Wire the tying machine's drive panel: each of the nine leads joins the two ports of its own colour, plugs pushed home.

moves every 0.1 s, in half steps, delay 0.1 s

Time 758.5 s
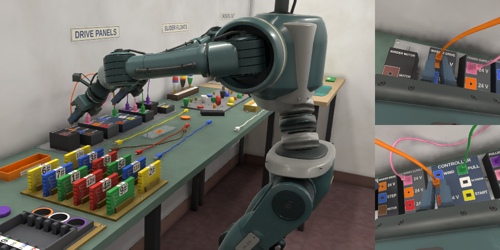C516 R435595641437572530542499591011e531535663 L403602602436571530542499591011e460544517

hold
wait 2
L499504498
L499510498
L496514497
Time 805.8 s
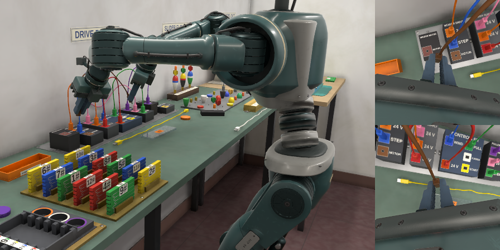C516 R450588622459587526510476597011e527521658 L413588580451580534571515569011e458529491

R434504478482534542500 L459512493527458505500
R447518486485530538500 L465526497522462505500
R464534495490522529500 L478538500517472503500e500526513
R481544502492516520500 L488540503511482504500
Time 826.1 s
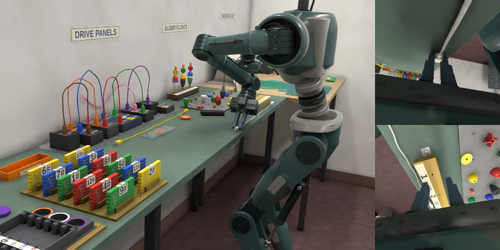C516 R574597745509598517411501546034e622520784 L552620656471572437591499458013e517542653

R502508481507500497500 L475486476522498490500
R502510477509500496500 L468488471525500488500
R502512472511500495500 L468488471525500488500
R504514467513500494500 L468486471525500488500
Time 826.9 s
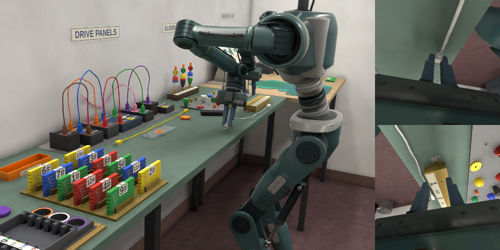C516 R575602734517594531411501546034e596520779 L541614645485593467591499459013e500528619

R503516465513500494500 L471490463523500491500
R503514465512500492500 L473494458517502494500
R504514467512500492500 L473498449509502496500e517516379
R504514467513500494500 L472502438e527536372
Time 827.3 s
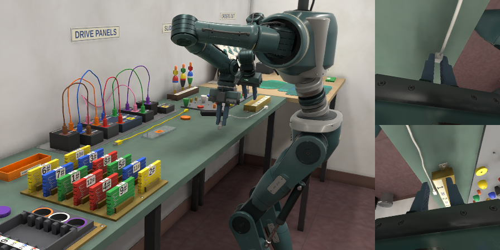C516 R576605727522589540411501546034e580523770 L534611637492598483591500458013e499523594

R503514465513500494500 L473506431
R504514467514500493500 L474506432
R505516469514500491500 L472506433500502500500
R504516467512500492500 L473506431
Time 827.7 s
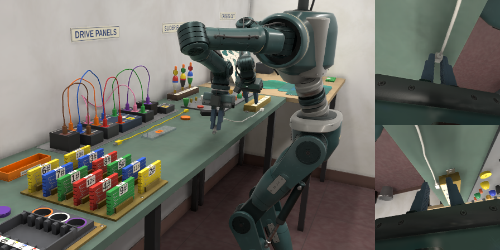C516 R577608719526583549411501546034e567529759 L528612623493599485591500458013e506527569

R504514467513500494500 L474506432
R505514469513500494500 L474506432
R502512472511500495500 L473506431498502501500
R503510474508500494500e485512478 L473506431e591532425
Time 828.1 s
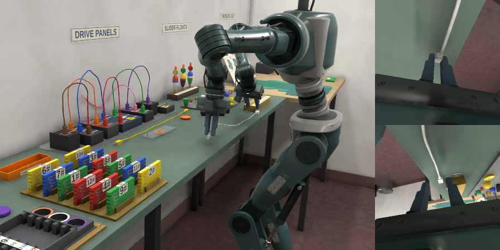C516 R578611713530576557411501546034e559535748 L523614608493599485590500457013e521528549

R501508479506500495500e484516468 L475506434e584526440
R501508484507500497500 L475506434497500499500
R501506488 L480504454
R502502495502500499500 L490502474500502500500
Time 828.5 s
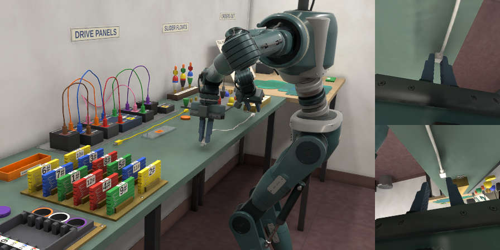C516 R578613708533572562411501546034e555539740 L517615594493599484590500456013e538532535

L496502487
R500500500
hold
hold
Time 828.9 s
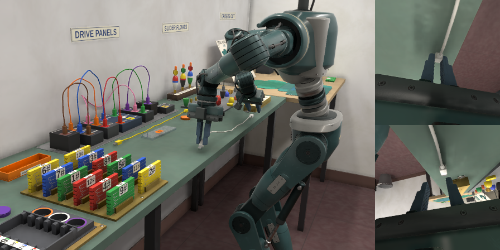C516 R578614707533571562411501546034e555540739 L516615590492599485590500455013e542532533

R496506506500498500489
R491512513502496499500
R489518519502496499500
R489524519500496500500
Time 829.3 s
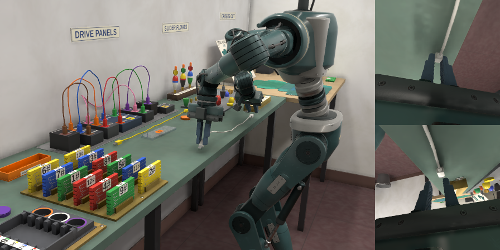C516 R577615709532570563410501544023e555540740 L516615590492599485590500455013e542532533

R494526514
R498524510500498500500
R501518506
R501510502
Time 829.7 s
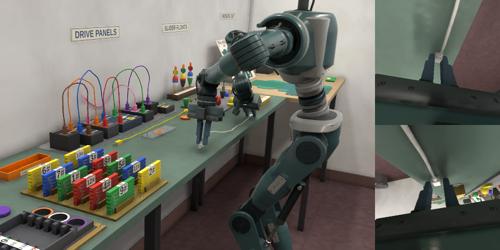C516 R576621712531570564410501543023e556542741 L516615590492599485590500456013e542532533

R503504501
hold
hold
R502504499500500500477
hold
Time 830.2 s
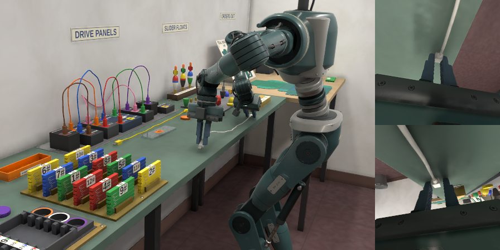C516 R576621712531570564409501542023e556543741 L516615590492599485590500456013e542532533

hold
R501504502
hold
hold
R500494500496502502500 L496492506503496501500
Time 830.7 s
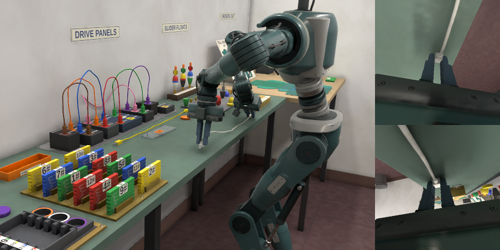C516 R576621712531570564409501542013e556543740 L516615590492599485590500455013e542532533

R498482496496504506500 L493484512505494502500
R495460494496508511500 L484468521508488503500
R489442490496512515500 L474456530512482506500
R472434493492516521500 L465444539516476506500
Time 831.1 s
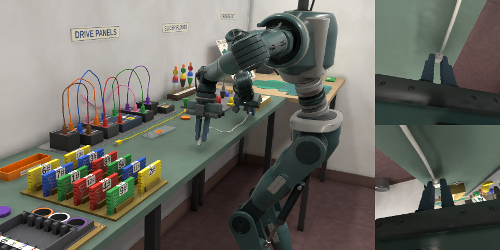C516 R576617711530573562411498545013e556540742 L514612593492599488592503460013e542532533

R453432500492518524500 L459434544520470506500
R434434510491522527500 L452430548521468508500
R418436515490524529500 L446432548522468509500
R412438516488524530500 L440436551521470508500
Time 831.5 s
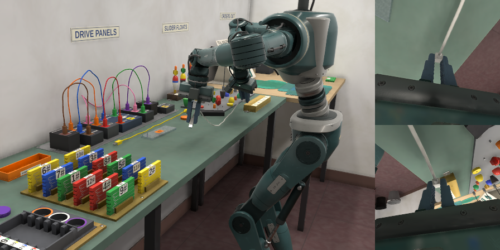C516 R566602711524581553420486558013e560527750 L505598602488599500598511481013e541531534

R410438516490522529500e530448530 L436440551520472508500
R409440519491522531500e528452522 L431450551520472508500
R409446519489524532500 L427462551520474508500e457484532
R404458522489522532500 L420476551519474507500e455478535
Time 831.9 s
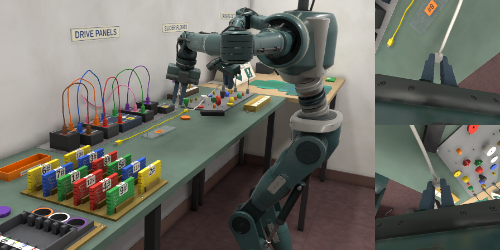C516 R546589715513589543436475572013e567516757 L492585613481598512598518505013e533529538

R397474525491522531500 L414488552519474507500
R394488529490522529500 L411496551517474507500
R392494530490522529500 L411498551517474507500
R390496530490522529500 L411500551519474507500
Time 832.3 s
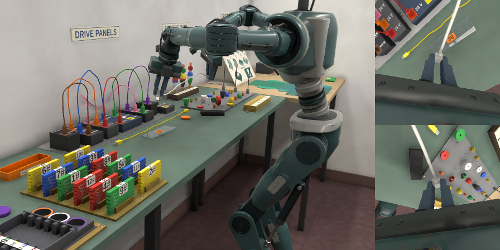C516 R524582720499594534456469584013e570514759 L473581624474594520594520527013e522525547

R390498530490520529500e489512492 L411500551520476508500e459492549
R390498530491520531500e485512487 L411498551518476509500
R390498530491522531500e481518483 L411498551517474507500
R390498529490522529500e478518477 L411500551517474507500
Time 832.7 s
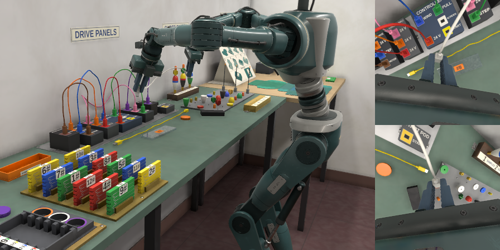C516 R500581727483594529478468592013e567517758 L454580635465590528586519547013e513523558

R390500529490522529500e476522474 L412500549517474507500
R390500529491522531500e474524468 L415500550518474509500
R391502528489522532500e468530462 L424506550520474508500
R403510515489522532500e473530462 L451518546520472508500
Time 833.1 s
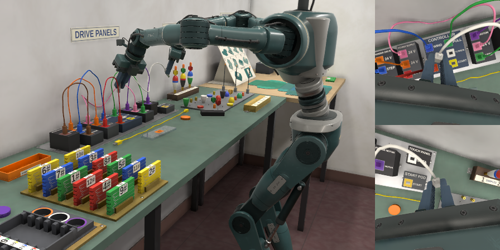C516 R477580734467591526501473596013e562521752 L435579646455584531574515566013e505524571

R422522495490524534500 L483534539520470508500
R450542466489526536500 L516552534522468509500
R475564443487528537500 L541562529522468509500
R495574438488526535500 L547564520520472508500
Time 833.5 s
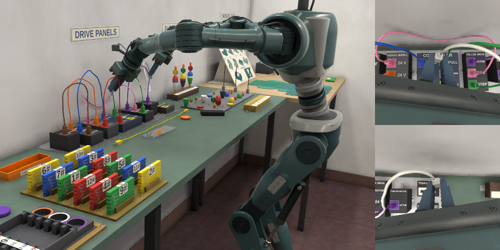C516 R460585734450583527524484596013e557528745 L430586655443576532557508582013e502528578

R505572446490520529500 L540560510516480506500
R510566464492514520500 L528554502510488502500
R509556482494508512500e499530494 L517544498504494500500
R506538495 L508530498503498501500
